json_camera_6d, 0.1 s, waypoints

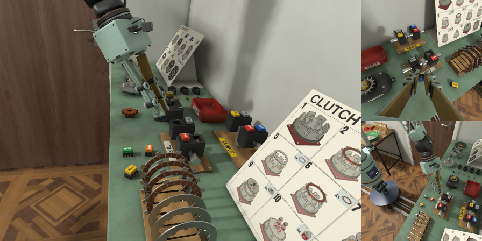R -62 -39 648, 42 86 30, -35 45 -82, 17. Camera 403, 11 -88 -47
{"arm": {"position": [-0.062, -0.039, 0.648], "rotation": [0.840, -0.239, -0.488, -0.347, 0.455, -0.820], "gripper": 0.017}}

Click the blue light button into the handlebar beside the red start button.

{"arm": {"position": [-0.010, -0.037, 0.615], "rotation": [0.664, -0.127, -0.737, -0.678, 0.312, -0.665], "gripper": 0.000}}
